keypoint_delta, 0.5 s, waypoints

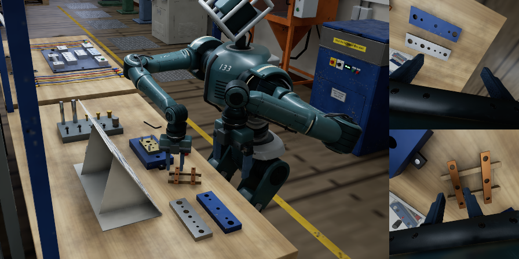R -43 756 1254, -1 100 1, 100 1 -3, 36. L 122 570 971, 0 100 0, 59 0 -81, 110. Base. Camera 809, 2 43 90, 100 -4 0

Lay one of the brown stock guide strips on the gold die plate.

R507527502500501499500501501 B500500500
